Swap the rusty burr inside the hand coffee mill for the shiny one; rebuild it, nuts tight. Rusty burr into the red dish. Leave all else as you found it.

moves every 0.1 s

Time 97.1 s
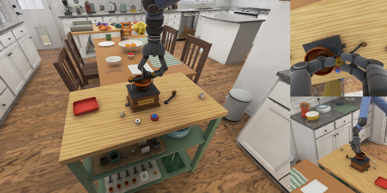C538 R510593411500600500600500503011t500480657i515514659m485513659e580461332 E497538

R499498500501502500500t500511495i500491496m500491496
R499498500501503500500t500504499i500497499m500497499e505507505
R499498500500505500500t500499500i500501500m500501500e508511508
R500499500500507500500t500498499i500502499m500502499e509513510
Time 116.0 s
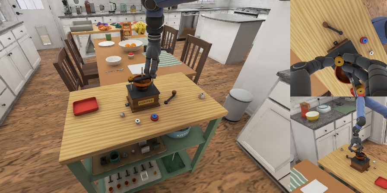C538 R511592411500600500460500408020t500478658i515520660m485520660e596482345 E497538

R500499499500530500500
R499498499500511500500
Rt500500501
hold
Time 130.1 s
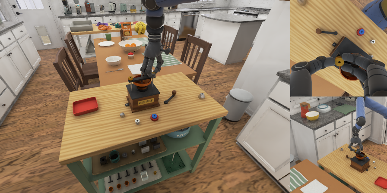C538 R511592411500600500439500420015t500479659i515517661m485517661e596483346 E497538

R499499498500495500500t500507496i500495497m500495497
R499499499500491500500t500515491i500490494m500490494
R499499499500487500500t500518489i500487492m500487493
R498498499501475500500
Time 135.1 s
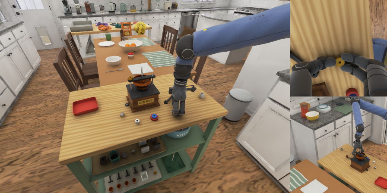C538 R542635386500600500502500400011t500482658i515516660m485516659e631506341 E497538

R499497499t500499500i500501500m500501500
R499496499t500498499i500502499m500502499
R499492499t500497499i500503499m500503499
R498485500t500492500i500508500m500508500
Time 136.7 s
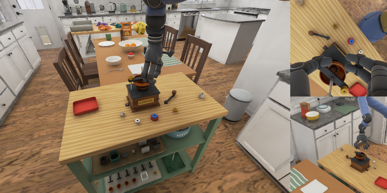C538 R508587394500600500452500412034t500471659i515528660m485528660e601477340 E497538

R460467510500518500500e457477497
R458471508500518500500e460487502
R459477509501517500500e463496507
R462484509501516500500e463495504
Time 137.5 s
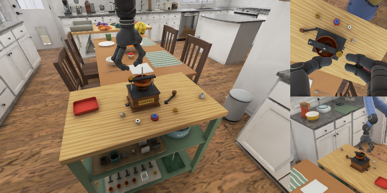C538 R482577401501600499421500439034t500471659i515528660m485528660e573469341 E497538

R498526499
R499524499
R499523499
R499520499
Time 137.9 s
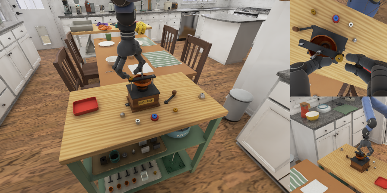C538 R482588401500600500420500440034t500471659i515528660m485528660e574474345 E497538

R499514498
R499507498
hold
R499499499
hold
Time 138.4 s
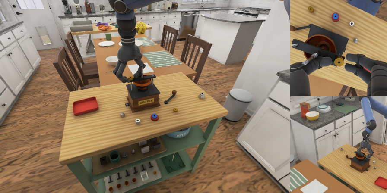C538 R482593401500600500420500440034t500471659i515528660m485528660e575477347 E497538

hold
Rt500510500i500492500m500491500
Rt500514500i500488500m500488500
Ri500488500m500488500
Rt500498499i500500499m500500499
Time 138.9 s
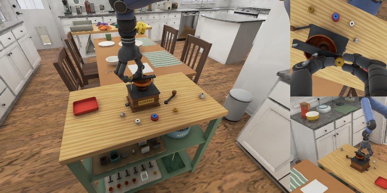C538 R482593401500600500420500440015t500481660i515518660m485518661e575477347 E497538

Rt500502496i500499498m500498497
Rt500509492i500494495m500493494
Rt500514491i500489494m500489494
Ri500491495
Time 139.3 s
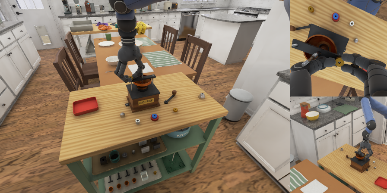C538 R482593401500600500420500440013t500481656i515516658m485517658e575477347 E497538

R498497499500494500500t500515493i500489496m500488496
R498497499500485500500m500488495
R498497499500472500500t500515492i500489496m500488495e492491494
R498498499500459499500
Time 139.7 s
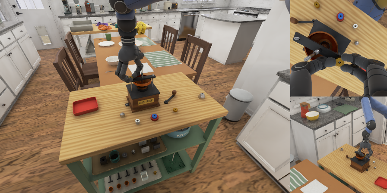C538 R481593401500600500436499423011t500482657i515515658m485516658e573475345 E497538

R498498499500452500500
R498498499500449500500e489485490
R498498498500448500500
R498498498500449500500e487485488
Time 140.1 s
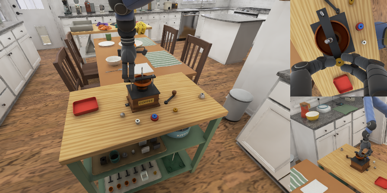C538 R481593401500600499504499400011t500482657i515515659m485516659e568468341 E497538

R498498498500449501500
R499498498501448501500e486485487
R499498498501447500500
R499498498500447500500
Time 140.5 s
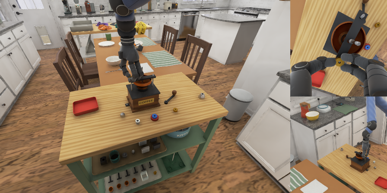C538 R481593401500600500565500424011t500482657i515515659m485516659e562461334 E497538

R499498498500448500500
R500498499500463501500e489491490
R500498499500484500500
R500498499500497500500
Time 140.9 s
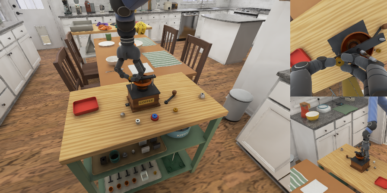C538 R481593401501600500598499478011t500482657i515515659m485516659e557457330 E497538

hold
Rt500514492i500490495
Rt500506497i500495498m500495498e505505505
R500498499500503500500t500499500i500500501m500500501
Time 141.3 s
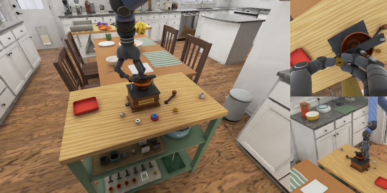C538 R481593401500600500598499478012t500482658i515515659m485516659e558457330 E497538

R500498499500505500500t500498500i500502500m500502500e509509510
R499499499501506500500t500498500i500503500m500503500e511511512
R499500499500509500500t500499499i500502499m500502499e512513514
R499499499500513500500
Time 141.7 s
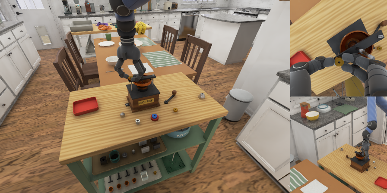C538 R481593401500600500596500471017t500478658i515517659m485519659e562461334 E497538

R499499499500526500500
R499499499500541500500
R500499500500550499500
R500499500500551499500
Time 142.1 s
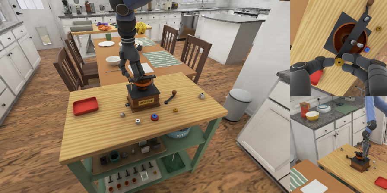C538 R481593401500600500565500424018t500478657i515518659m485519659e568467339 E497538

R499499499500551499500
R499499499501551499500e509517513
R500499499501551500500
R499499498500551500500e508517512
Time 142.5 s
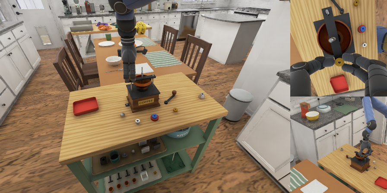C538 R481593401500600500495500400018t500478657i515518659m485519659e573474345 E497538

R499499498500551500500
R499499498500550499500
R500499499500549499500e504516510
R499499498500533499500t500501500
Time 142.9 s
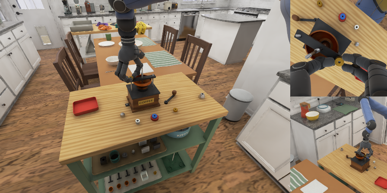C538 R482592401500600500428500430018t500478657i515518659m485519659e576480349 E497538

R499499498500514500500
hold
R499499499
Rt500500501i500499501m500499501
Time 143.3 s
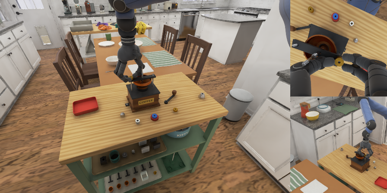C538 R482592401500600500420500440018t500478658i515518659m485519659e576481349 E497538

R499499499500498500500i500497501m500496501
R499499499500497500500t500501500i500501500m500500501
R499499499500496500500t500508497i500496498m500496498
R499499499500495499500t500514493i500491495m500492495
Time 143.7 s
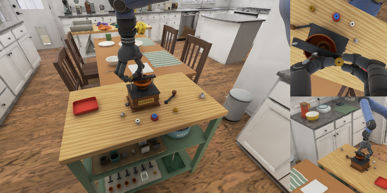C538 R482592401500600500422500437016t500479658i515518659m485518660e576481349 E497538

R499499499500491499500t500515492i500489495m500490494
R498498499500486500500t500514492i500489494m500490494
R498498498500473500500m500491496e496492496
R498498498500459500500t500514493i500488495m500490496
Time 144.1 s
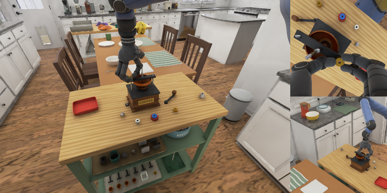C538 R482593401500600500440500420012t500482657i515516658m485516658e575479348 E497538

R498497498500451500500e491485491
R498497498500449501500t500513493i500489495m500491496
R498498498500448501500t500512494i500490496m500493497e490485489
R499498499500448500500t500511495i500491496m500494497
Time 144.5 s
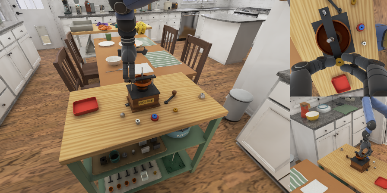C538 R481593401500600499509499400012t500482657i515516659m485515659e571472344 E497538

R499498498501449500500t500509496i500492497m500495498
R499498498500449501500i500493497
R499498499500449501500t500508496e488485488
R499499499500448500500m500496498
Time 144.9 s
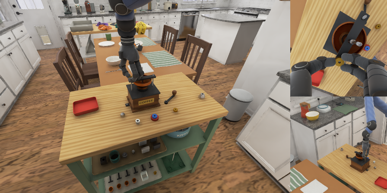C538 R481593401500600499575500434012t500481658i515516659m485516659e566465338 E497538

R499498498501449500500i500494497
R500498499500466500500t500507496
R500499499500487500500
hold
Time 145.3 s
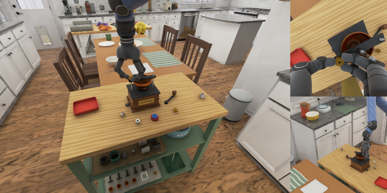C538 R481593401501600500598499478013t500481658i515516659m485516660e562461335 E497538

hold
R500498500500502501500t500507497m500496498
R500498500500504501500t500503499i500498499m500498499e507508507
R500499500500506500500t500499500i500501500m500501500e506509508
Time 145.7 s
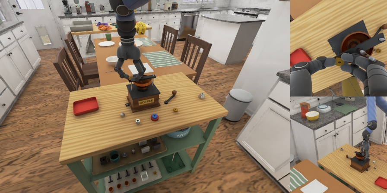C538 R481592401500600500597500477013t500481658i515516659m485516660e564462335 E497538

R500499500500507500500t500498500i500502500m500502500
R499499499500510500500t500498499i500503500m500502500
R499499499500516500500i500502500
R500499500500531499500m500501500
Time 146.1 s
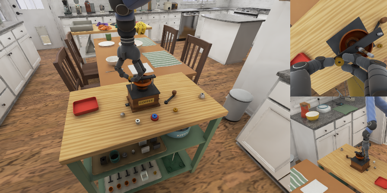C538 R481592401500600500592500462018t500478658i515519660m485519660e566464337 E497538

R500499500500546499500
R499499499500552500500e511517514
R499499499501551500500
R499498499501550499500
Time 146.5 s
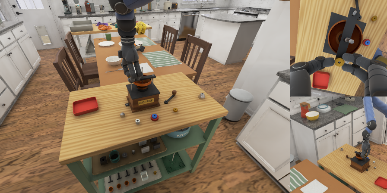C538 R481592401500600500553500415019t500478658i515519660m485519660e570470342 E497538

R500499499500551499500m500501500
R499500499500551500500e508518513
R500499499500550500500
R500498498500551499500
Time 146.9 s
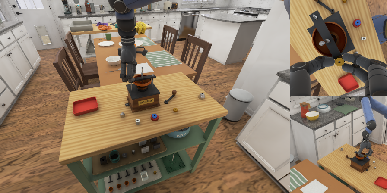C538 R481592401500600500471500404019t500478657i515519660m485520660e575477347 E497538

R499499498500551499500t500500501i500501500e505516511
R498500498500546500500
R499499498500527500500
R500499498500509500500
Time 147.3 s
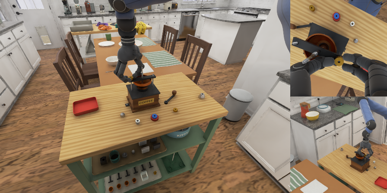C538 R481593401500600500421500439020t500477658i515520660m485520660e577483351 E497538

hold
Rt500501500
Rt500505500i500495500m500495500
R499499499500498499500t500501500
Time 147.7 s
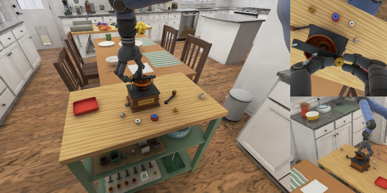C538 R482593401500600500421500439017t500479659i515518660m485518660e577483351 E497538

R499499499500497499500i500501500m500500499
R498499499500496500500t500505497i500499498m500498498
R499499499500494500500t500512493i500493495m500493495
R499499499500490500500t500517490i500488494m500488494
